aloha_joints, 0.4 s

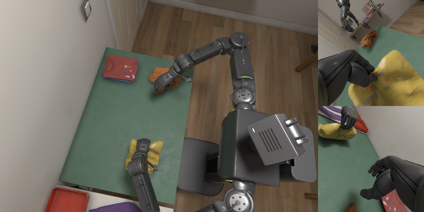R joints 64 87 -66 127 88 -47 -1, 435 -271 203, 7 6 -100, 76 64 9, 44, tips 13 11 104, 18 67 105, 3 67 105, -10 68 102, -23 70 91. L joints 61 42 -70 105 96 -57 -38, 458 37 132, 0 -15 -99, 0 99 -15, 0, tips 13 -31 104, 18 -44 106, 3 -42 107, -11 -38 103, -23 -40 92. Torso joints 707. Base. Camera 428 200 1155, 1 -36 -93, -98 -20 7
[1.071, 0.726, -1.224, 1.829, 1.671, -0.994, -0.664, 0.00, 0.013, -0.031, 0.104, 0.018, -0.044, 0.106, 0.003, -0.042, 0.107, -0.011, -0.038, 0.103, -0.023, -0.040, 0.092, 1.109, 1.522, -1.154, 2.220, 1.534, -0.814, -0.014, 0.54, 0.013, 0.011, 0.104, 0.018, 0.067, 0.105, 0.003, 0.067, 0.105, -0.010, 0.068, 0.102, -0.023, 0.070, 0.091, 0.707, 0.000, 0.000, 0.000]

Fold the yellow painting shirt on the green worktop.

[1.097, 0.807, -1.155, 1.874, 1.762, -1.038, -0.674, 0.00, 0.018, -0.066, 0.084, 0.015, -0.021, 0.094, 0.005, -0.028, 0.099, -0.011, -0.038, 0.102, -0.023, -0.040, 0.092, 1.109, 1.522, -1.154, 2.220, 1.534, -0.814, -0.014, 0.55, 0.013, 0.011, 0.104, 0.018, 0.068, 0.105, 0.003, 0.068, 0.105, -0.010, 0.068, 0.102, -0.023, 0.070, 0.091, 0.707, 0.000, 0.000, 0.000]
